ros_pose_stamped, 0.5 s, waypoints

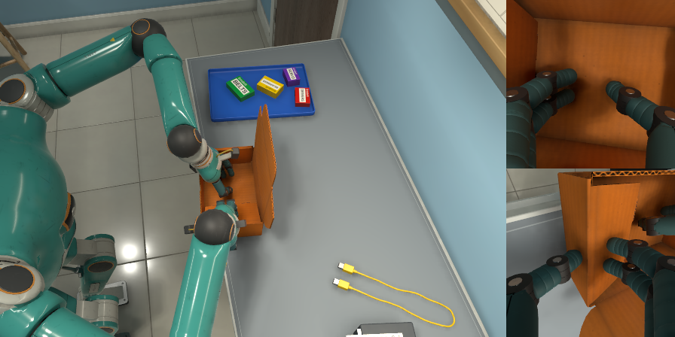R 527 -107 65, 19 44 -87, 4 89 46, 21, tips 0 -17 144, 12 24 146, -12 20 145. L 543 40 24, 38 7 -92, -6 -99 -10, 30, tips 0 24 146, 12 -21 147, -12 -24 147. Base. Camera 466 -568 991, 13 54 -83, 98 -21 1
right_pose: {position: {x: 0.5273, y: -0.1067, z: 0.0645}, orientation: {x: 0.041, y: 0.967, z: 0.233, w: 0.091}}
right_gripper: {position: 0.0215}
right_thumb: {thumb_x: 0.0000, thumb_y: -0.0168, thumb_z: 0.1441}
right_index: {index_x: 0.0115, index_y: 0.0236, index_z: 0.1458}
right_middle: {middle_x: -0.0115, middle_y: 0.0199, middle_z: 0.1452}
left_pose: {position: {x: 0.5432, y: 0.0396, z: 0.0239}, orientation: {x: -0.979, y: 0.041, z: -0.195, w: 0.045}}
left_gripper: {position: 0.0295}
left_thumb: {thumb_x: 0.0000, thumb_y: 0.0240, thumb_z: 0.1455}
left_index: {index_x: 0.0115, index_y: -0.0213, index_z: 0.1467}
left_middle: {middle_x: -0.0115, middle_y: -0.0238, middle_z: 0.1473}
base: {forward: 0.0000, left: 0.0000, turn_left: 0.000}

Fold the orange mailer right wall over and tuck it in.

right_pose: {position: {x: 0.5294, y: -0.0969, z: 0.0305}, orientation: {x: 0.050, y: 0.991, z: 0.091, w: 0.078}}
right_gripper: {position: 0.0128}
right_thumb: {thumb_x: 0.0000, thumb_y: -0.0179, thumb_z: 0.1442}
right_index: {index_x: 0.0115, index_y: 0.0234, index_z: 0.1470}
right_middle: {middle_x: -0.0115, middle_y: 0.0209, middle_z: 0.1463}
left_pose: {position: {x: 0.5432, y: 0.0396, z: 0.0119}, orientation: {x: -0.979, y: 0.041, z: -0.194, w: 0.045}}
left_gripper: {position: 0.0283}
left_thumb: {thumb_x: 0.0000, thumb_y: 0.0233, thumb_z: 0.1461}
left_index: {index_x: 0.0115, index_y: -0.0217, index_z: 0.1465}
left_middle: {middle_x: -0.0115, middle_y: -0.0207, middle_z: 0.1462}
base: {forward: 0.0000, left: 0.0007, turn_left: 0.000}
